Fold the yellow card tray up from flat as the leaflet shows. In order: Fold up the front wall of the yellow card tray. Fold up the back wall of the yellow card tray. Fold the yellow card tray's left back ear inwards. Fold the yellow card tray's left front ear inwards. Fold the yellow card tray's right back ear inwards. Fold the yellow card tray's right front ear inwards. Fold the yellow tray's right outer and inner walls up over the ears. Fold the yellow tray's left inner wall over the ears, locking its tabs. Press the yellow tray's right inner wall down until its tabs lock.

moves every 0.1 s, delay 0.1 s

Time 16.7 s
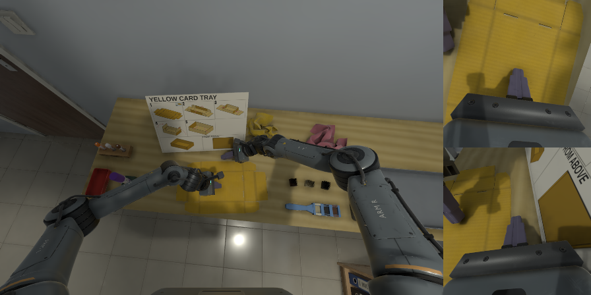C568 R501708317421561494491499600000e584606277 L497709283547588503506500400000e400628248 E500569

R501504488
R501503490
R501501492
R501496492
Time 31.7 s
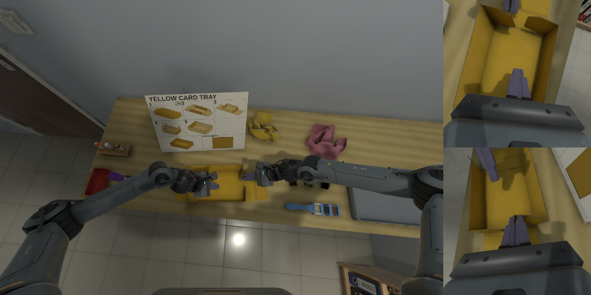C568 R525695291432573502501498600019e620589262 L491696276557582503504500400000e383621239 E500569

R471494507501500490540 L454497451500502490500
R462500509501500490540 L448504457500502489500
R463503509502501490539 L448510463500502489500
R470504506502501490500 L461517471501502490500
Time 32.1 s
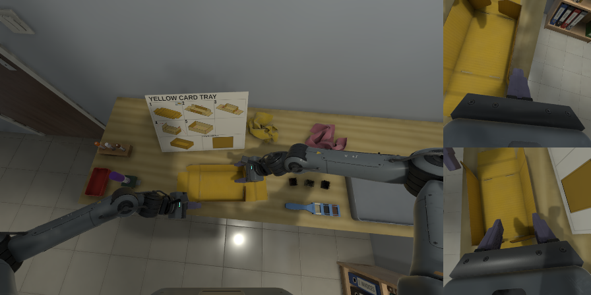C569 R513692295444583503501496600076e607590273 L471695256569572501501500400000e365605220 E500569

R479503504501500490500 L476521481501502491500
R490502503 L490514491500501494500
L497505498
hold
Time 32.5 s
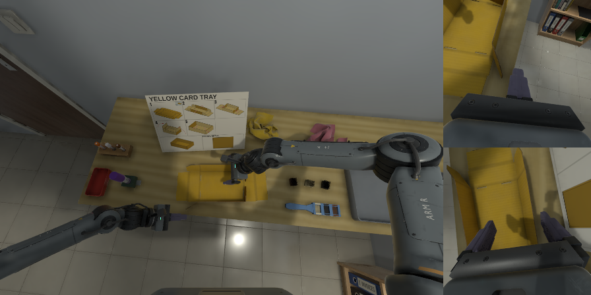C569 R505693297453588505501495600094e599590278 L461701249577564500499501400000e364604217 E500569

hold
hold
hold
R500500501 L501500501
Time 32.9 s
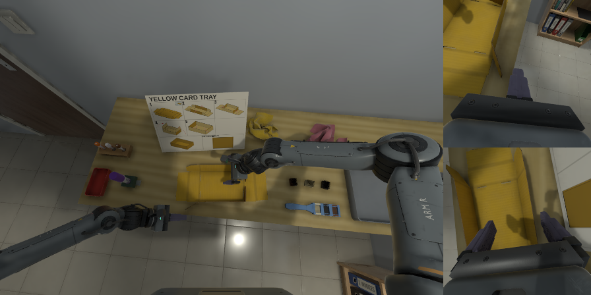C569 R505693296453588505501495600094e599590278 L461701249577564500499500400000e364604217 E500569

R499500501
hold
hold
hold
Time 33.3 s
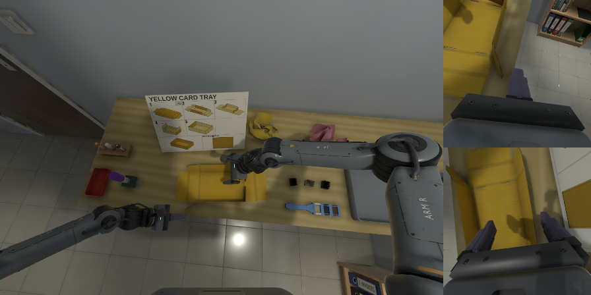C569 R505693297453588505501495600094e598590278 L461701249577564500499500400000e364604217 E500569

R500526501500499499500 L501504502
R500549501 L502508503
R499541498e484521499 L502509503
R500520499e492509500 L501509507499499500500
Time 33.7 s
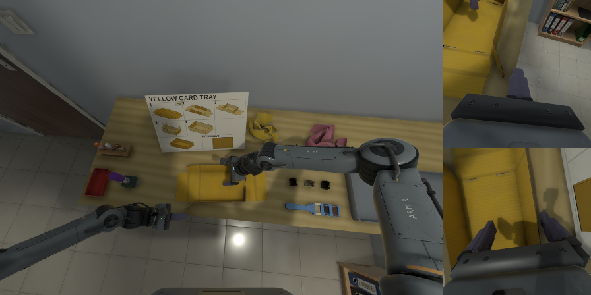C569 R504707297453588504500495600094e593597278 L462704250577564500499500400000e365606218 E500569

R501507501 L502505530
L503501551
L508498550
L515497534
